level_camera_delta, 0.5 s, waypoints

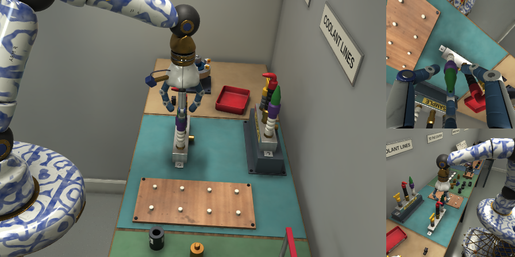R -5 596 861, 0 100 0, -2 0 100, 48, tips 0 -32 146, 27 16 146, -27 16 146. Base. Camera 760, 3 61 80, 100 -4 0

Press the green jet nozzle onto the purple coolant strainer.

R500466500500500500503t500498500i502501500m498501500 B500500500
